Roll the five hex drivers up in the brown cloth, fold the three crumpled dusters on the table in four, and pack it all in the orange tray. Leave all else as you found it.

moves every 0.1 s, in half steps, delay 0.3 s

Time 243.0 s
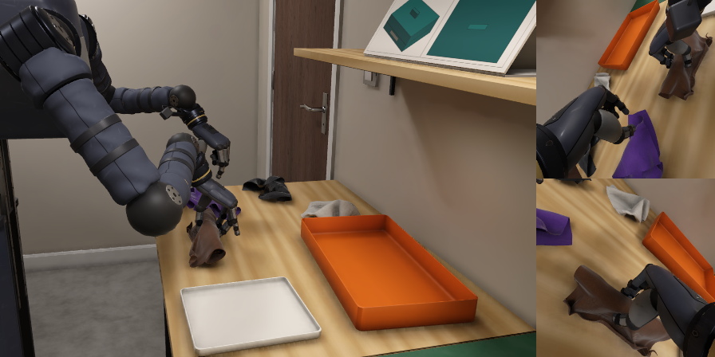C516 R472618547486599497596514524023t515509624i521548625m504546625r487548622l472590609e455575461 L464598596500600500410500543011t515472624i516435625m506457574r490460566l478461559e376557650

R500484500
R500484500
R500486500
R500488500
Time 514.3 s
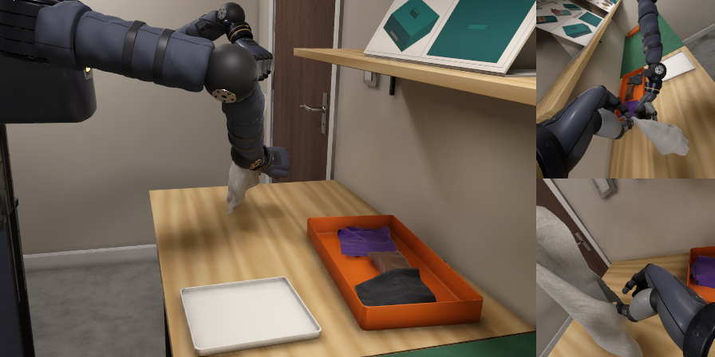C516 R500585581469547583594500535009t515530624i515564625m507543574r490540566l479539559e487517469 L490539586508599488444514582000t516460623i518446624m507455563r490457556l478458551e414521655

R503490510
R505498508
R508506507
R508514505
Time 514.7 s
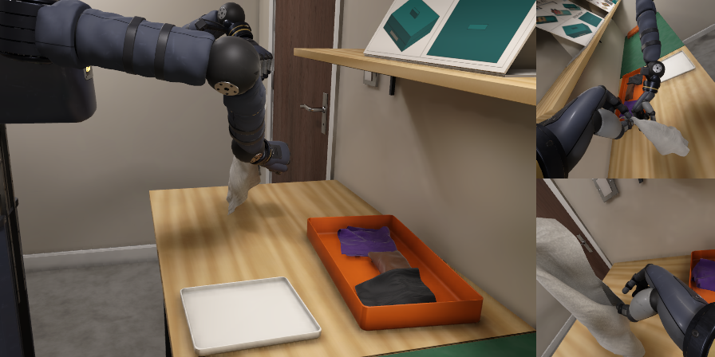C516 R500582583469547583594500535009t515530624i515564625m507543574r490540566l479539559e487515470 L490539586508599488444514582000t516460623i518446624m507455563r490457556l478458551e414521655

R506516502
R506518500
R504518498
R504516498
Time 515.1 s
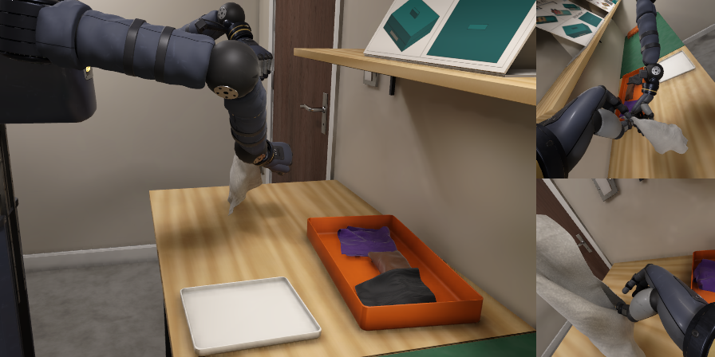C516 R502585584469547583594500535009t515530624i515564625m507543574r490540566l479539559e487518471 L490539586508599488444514582000t516460623i518446624m507455563r490457556l478458551e414521655

R504516496
R504514498
R502510498
R500504500
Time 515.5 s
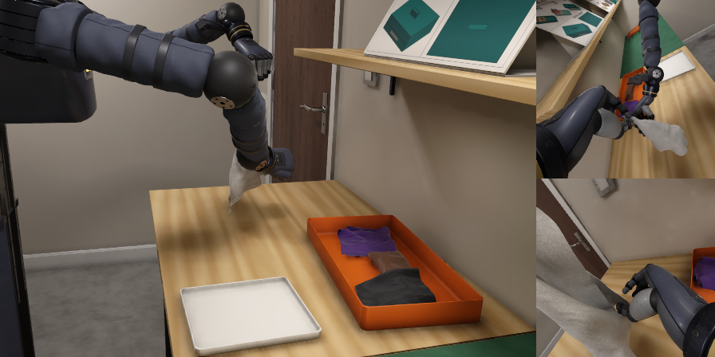C516 R503588583469547583594500535009t515530624i515564625m507543574r490540566l479539559e486522471 L490539586508599488444514582000t516460623i518446624m507455563r490457556l478458551e414521655

hold
hold
hold
hold
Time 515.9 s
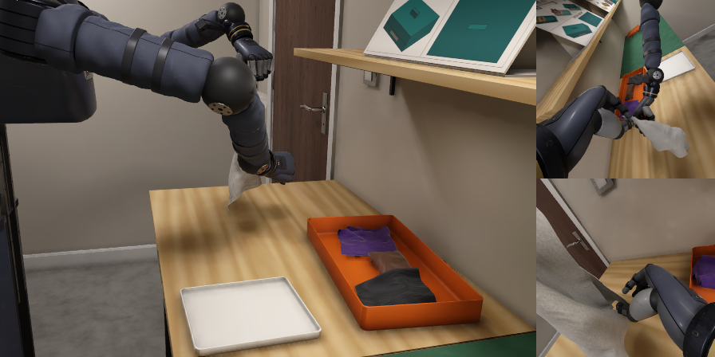C516 R503590583469547583594500535009t515530624i515564625m507543574r490540566l479539559e485524471 L490539586508599488444514582000t516460623i518446624m507455563r490457556l478458551e414521655

hold
hold
hold
hold
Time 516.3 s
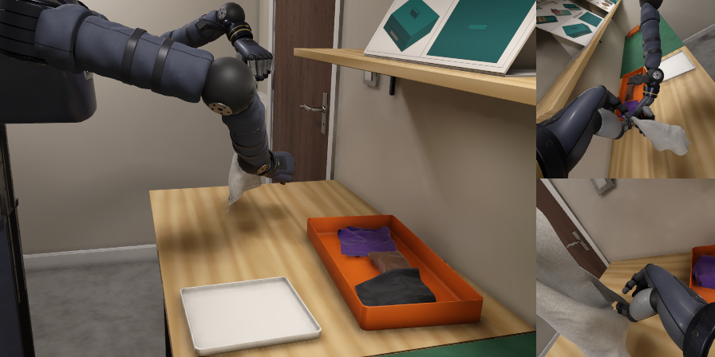C516 R503590583469547583594500535009t515530624i515564625m507543574r490540566l479539559e485524471 L490539586508599488444514582000t516460623i518446624m507455563r490457556l478458551e414521655

hold
hold
hold
hold
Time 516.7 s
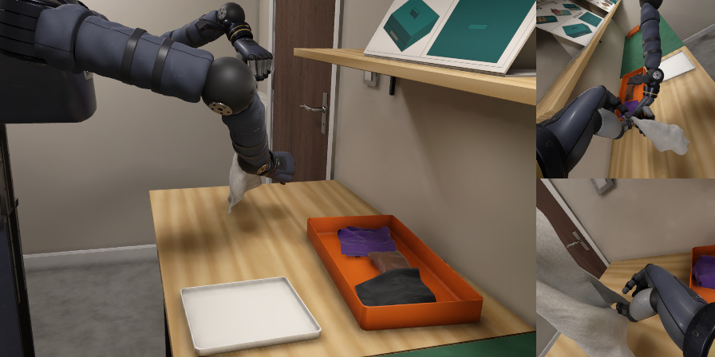C516 R503590583469547583594500535009t515530624i515564625m507543574r490540566l479539559e485524471 L490539586508599488444514582000t516460623i518446624m507455563r490457556l478458551e414521655

hold
hold
hold
hold
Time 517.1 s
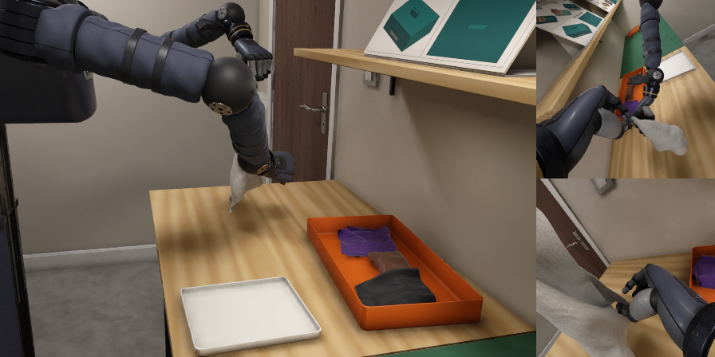C516 R503590583469547583594500535009t515530624i515564625m507543574r490540566l479539559e485524471 L490539586508599488444514582000t516460623i518446624m507455563r490457556l478458551e414521655

hold
hold
hold
hold
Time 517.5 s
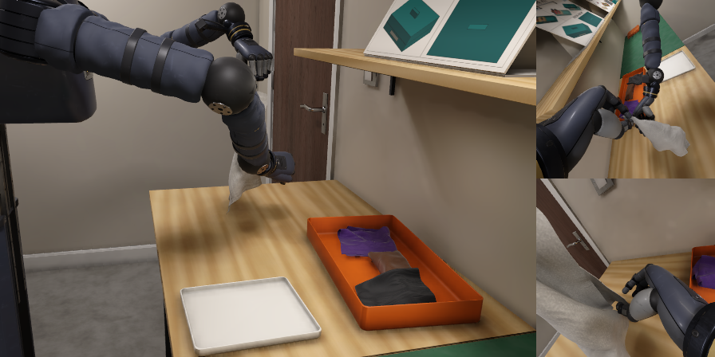C516 R503590583469547583594500535009t515530624i515564625m507543574r490540566l479539559e485524471 L490539586508599488444514582000t516460623i518446624m507455563r490457556l478458551e414521655

R498500498t500505500i500496500
R496500496
R494500494i501496500
R492500493t500504500i501495500
R494500496t500504500
R496500496t500504500i500495500
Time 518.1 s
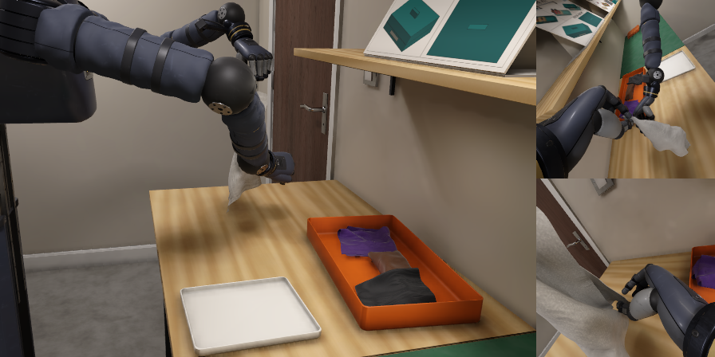C516 R503590583469547583594500535003t515534624i515561625m507543574r490540566l479539559e485523470 L490539586508599488444514582000t516460623i518446624m507455563r490457556l478458551e414521655

Rt500504500i500495500
Rt500504500i500495500
R498500500t500504500i501495500
Rt500505500i501494499
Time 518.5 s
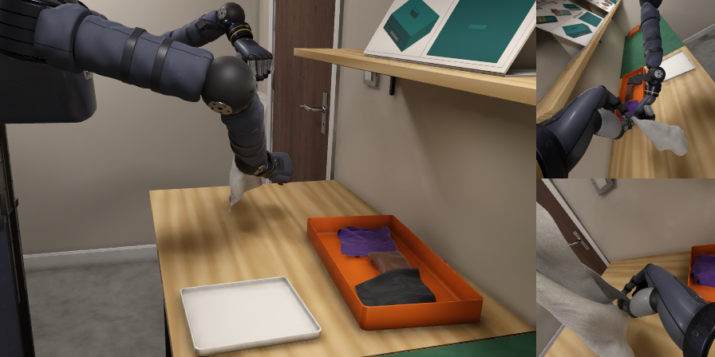C516 R502590582469547583594500535000t515538624i516556626m507543574r490540566l479539559e486523469 L490539586508599488444514582000t516460623i518446624m507455563r490457556l478458551e414521655

Rt500507499i501494498
Rt500507499i501493498
Rt500506498
Rt501513495i502485495m500500498r500501498l500500498
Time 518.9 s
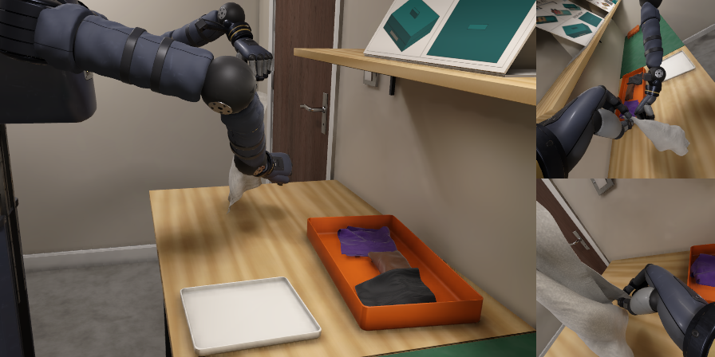C516 R501590582469547583594500535000t515539625i516554626m507543574r490540566l479539559e486523469 L490539586508599488444514582000t516460623i518446624m507455563r490457556l478458551e414521655

Rt502521491i504478491m500500497r500500497
Rt502524490i504477490m500500497r500500497l500500497
Rm500500497r500500497
Rt503522491m500500497r500500497l501501498
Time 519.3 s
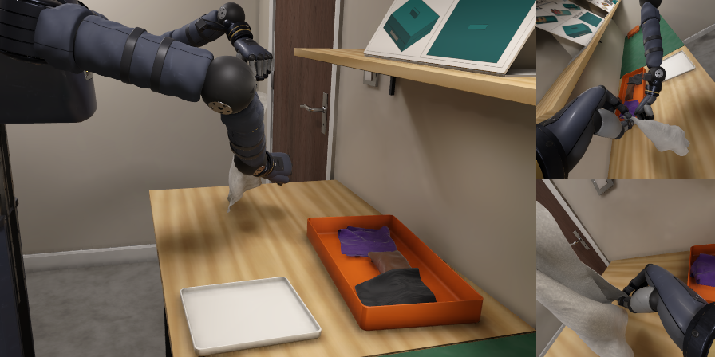C516 R501590582469547583594500535000t515540625i516552626m507543573r490540565l479539558e486523469 L490539586508599488444514582000t516460623i518446624m507455563r490457556l478458551e414521655

Rm500500497r500500497l501501498
Rm500500497r500500497l500501498
Rm500500497l500500498
R500500498m500500497r500501497l500500498
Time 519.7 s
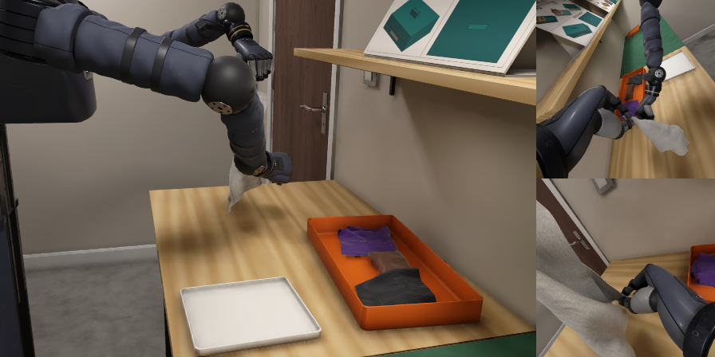C516 R501590582469547583594500535000t514542625i517552626m507543568r490540561l479540555e486523469 L490539586508599488444514582000t516460623i518446624m507455563r490457556l478458551e414521655

R500498496498498498500m500500497l500501498
R501496490496496498500m500501498 L500502500
R501494484494494498500r499501499l500501499e505480492
R502494478492492495500m500502499r499501499l500501499e505476486 L500504500498500502500
R502490472490488493500e505470482 L500504500498500504500
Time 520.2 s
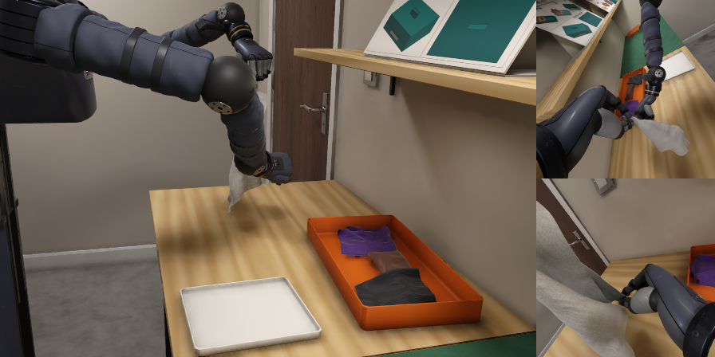C516 R501590581469548582593500536000t514542625i517552626m507543564r491541557l479541552e486522469 L490539586508599488444514582000t516460623i518446624m507455563r490457556l478458551e414521655

R502488466486486493500r500501499e504468474 L500506500498500504500
R503484460482484493500r500502499 L500506500498500504500
R503484454483480491500 L500508500498500506500
R503482452481478489500 L500508500496502506500
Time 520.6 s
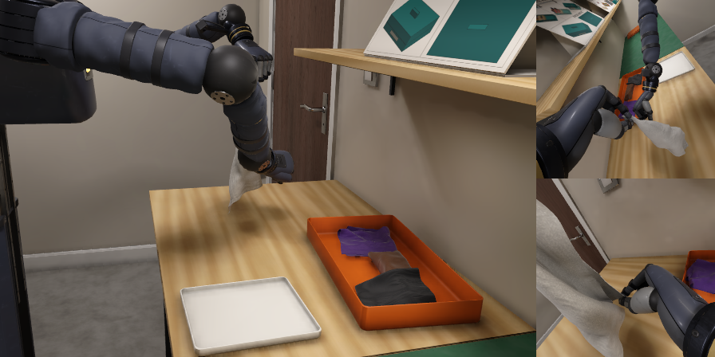C516 R502588576465554576591499542000t514542624i518552626m507545563r490542556l478542551e487516465 L491540586506599487444514582000t516460623i518446624m507455563r490457556l478458551e414522655

R503482450481480491500 L500510500496502506500
R501478452483482491500 L502512502495500508500
R499474454485486491500 L502514502495500510500
R499470456487488489500 L502516500495500510500
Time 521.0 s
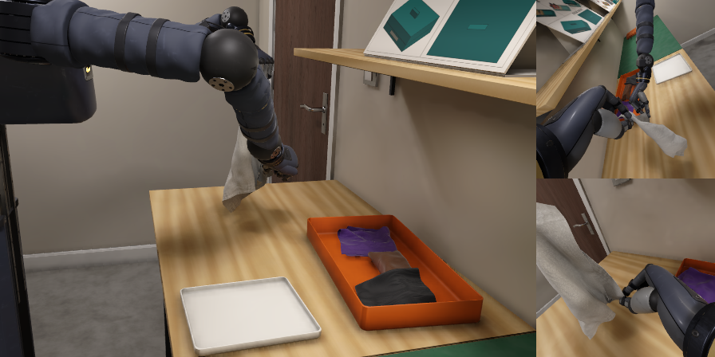C516 R503585566460567563584499555000t513543624i518552626m507545563r490543556l478542551e486510456 L490542586502599484444514582000t516460623i518446624m507455563r490457556l478458551e414523655

R499468456487488489500 L502518500495498512500
R499468454487490489500 L502520500495498512500
R499466456487490489500 L502520500495500512500
R499464460487490491500 L500520502495500512500
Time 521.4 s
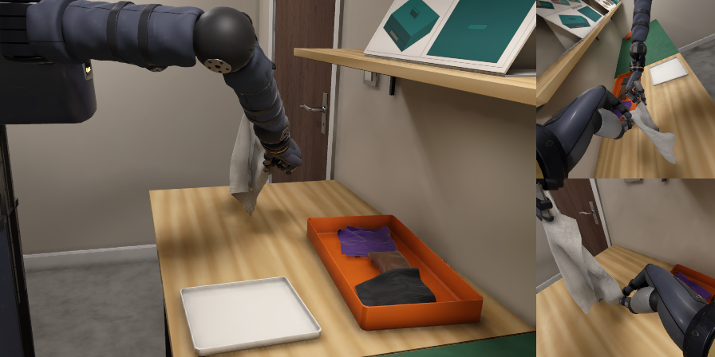C516 R503580555460576551578499563000t513543624i518551626m507545563r490543556l478542551e485501449 L491545586496598481443513581000t516460623i518446624m507455563r490457556l478458551e416524654

R498460466487492491500 L502520502495498514500
R498458470487496489500e487440491 L504522502493496516500
R498452476489500489500e484428499 L502522502491494515500
R495448482489504491500e481422507 L502524502491494517500
